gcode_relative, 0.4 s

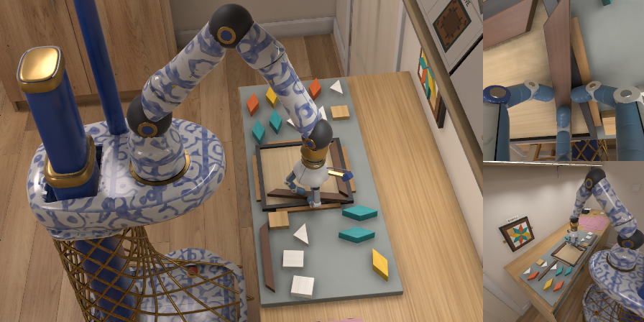R 440 -85 838, -7 13 -99, -75 -66 -4, 21, tips 0 -21 133, 16 10 133, -14 8 131. Base. Camera 283 -1316 2230, 0 70 -71, 100 -6 -7

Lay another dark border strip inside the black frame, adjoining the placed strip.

G91 G1 X0.6 Y1.2 Z7.0 A-0.4 B-0.2 C-0.5 S24.7
M100 (thumb) 0.0 -4.3 1.5
M100 (index) 4.0 4.2 1.8
M100 (middle) -1.6 0.6 -0.5
